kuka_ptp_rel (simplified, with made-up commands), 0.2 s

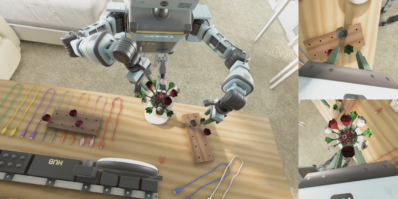R joints 133 34 -76 93 -70 83 11, 534 -77 296, 8 46 -88, 80 -56 -22, 36. L joints 120 34 -80 66 96 -93 -81, 635 239 133, -3 -20 -98, -92 39 -5, 52. Torso joints 347. Base. Camera 961 -135 880, -51 8 -86, 5 100 7

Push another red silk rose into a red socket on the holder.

R: PTP_REL {A1 -0.67, A2 0.12, A3 -0.07, A4 0.47, A5 -0.29, A6 -0.76, A7 0.11}
R: GRIP(30.8)
